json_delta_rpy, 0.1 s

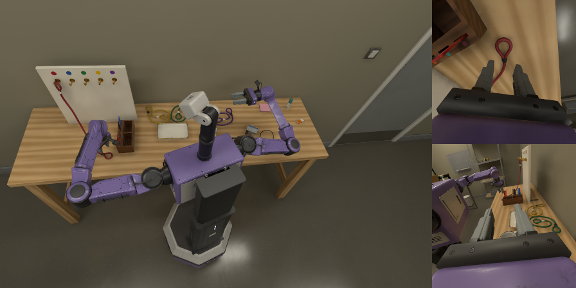R 353 -333 307, 20 98 -6, 98 -20 0, 42. L 446 421 98, 16 10 -98, -58 82 -1, 39. Base. Camera -456 306 1283, 47 -33 -82, -44 -89 11

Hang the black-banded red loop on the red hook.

{"left": {"position": {"x": 7.4, "y": 7.3, "z": -10.7}, "rotation": {"roll": -2.6, "pitch": 3.4, "yaw": 2.6}}}
